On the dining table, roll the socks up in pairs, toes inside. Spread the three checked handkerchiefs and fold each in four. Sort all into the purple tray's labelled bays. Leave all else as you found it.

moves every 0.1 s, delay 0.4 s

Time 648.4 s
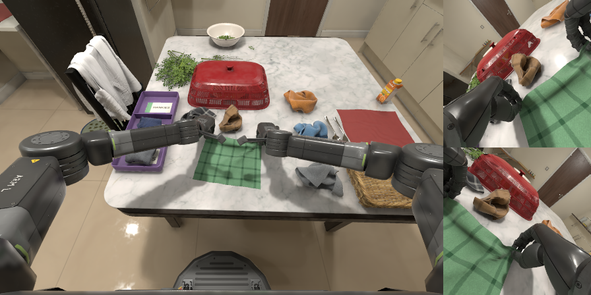C553 R536651372501598518504482598000t516542623i522556626m505557625r487551622l473552610e597580297 L486651380506598517470518406000t514455622i519443625m504446623r487448622l473447609e414581307 E500552

R499499499498500500500t499490501i500505500m500505500r500506500l500506500 Lt500513502i500495500m500494501r500495500l500494500
Rt499495501i500503500m500502500r500502500l500503500 L500499499498500500500t500505501i500498500m500498501r500498500l500497500
R500499500498500500500t500495500i500505500m500505500r500505500l500506500 L500499498498500501500t500504500i500496500m500496500r500496500l500495500
Rt500499500i500502500m500502500r500503500l500503500
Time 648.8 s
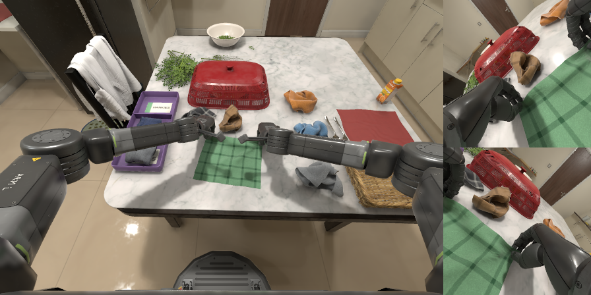C553 R537651372501599515504485599002t516540624i521557626m504557625r487557622l473558609e597580298 L486652380505599514469515406001t515459623i521443625m504443625r487443622l473442609e415580307 E500552

R500499499498500500500t500496500i500505500m500505500r500505500l500505500 L499499499498500501500t500504500i500495500m500495500r500495500l500495500
R500498499498500500500t500498500i500502500m500502500r500502500l500502500 Lt500502500i500498500m500498500r500498500l500498500
R500494499498500500500t500496500i500504500m500504500r500504500l500504500 L499495498498500500500t500504500i500497500m500497500r500496500l500497500
R500490498498501500500t500498500i500501500m500501500r500502500l500502500 L499491497498500500500
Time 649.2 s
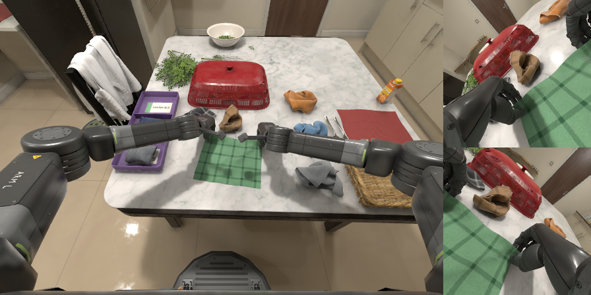C553 R537652372501599513504487599013t515532625i521561626m504561625r487561622l473563610e597580298 L486651380504599512469513406013t515468625i521439625m504439625r487439622l472437609e415579308 E500552

R499486497498501500500t500496500i500503500m500503500r500503500l500503500 L499486497498499501500t500503500i500497500m500497500r500497500l500497500
R499484496498501500500t500498500 L498484497498499501500t500502500r500498500e498487504
R498485495497501500500t500497500i500503500m500503500r500503500l500503500 L497485496497499501500t500503500i500497500m500497500r500498500l500497500
R498488494497501500500 L497487495i500498500m500498500
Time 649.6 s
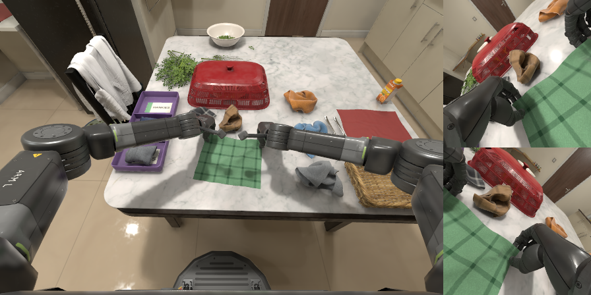C553 R537651372501600510504490599020t515529625i521565626m504565625r487565622l473567610e596579298 L485651380503599510469510405021t515471624i521435625m504435625r487435622l472433609e416578308 E500552

R497493491497501500500 L497493492498499501500
R497497488498501500500 L497496489498498501500
R496499484498501500500e502498499 L496499484497498501500
R495500479498502500500e502499499 L496500479497499500500
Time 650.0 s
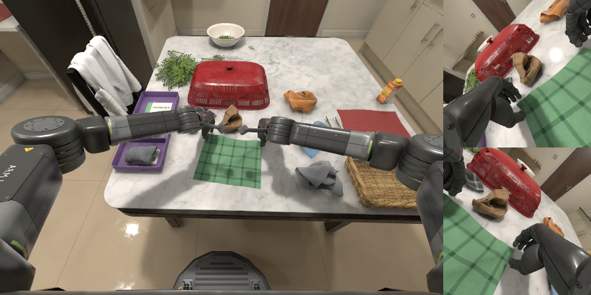C553 R537646370501600507506493600027t514526624i521568626m504568625r487568622l473570610e598576299 L485646379502600506470507405027t515474624i521432625m504432625r487431622l472429609e414573310 E500552

R495501476498502500500e503501498 L495502476498499500500
R495502475497502500500 L495502475498498501500
R496501483 L496501483
hold
